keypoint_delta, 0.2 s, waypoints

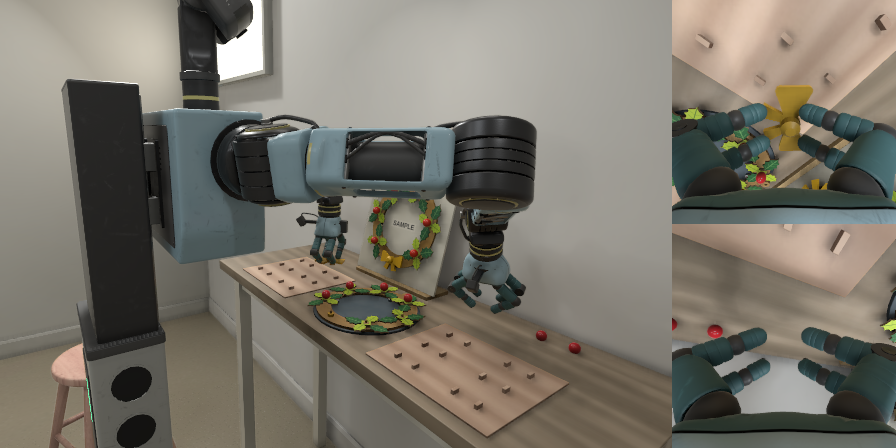R 314 348 798, 19 94 28, -82 -1 57, 29, tips 19 -22 109, 19 23 109, -19 22 109, -19 -22 109. L -14 347 1065, 0 100 2, 31 -2 95, 27, tips 19 21 108, 19 -22 109, -19 -22 109, -19 22 109. Base. Camera 397, 0 22 98, 100 -1 0

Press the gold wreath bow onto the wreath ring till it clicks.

R558499479505502484505502498t500500500i500500500m500500499r500500499 L502501400505502480497500515t500492495i500511493m500512493r500489494 B500500500
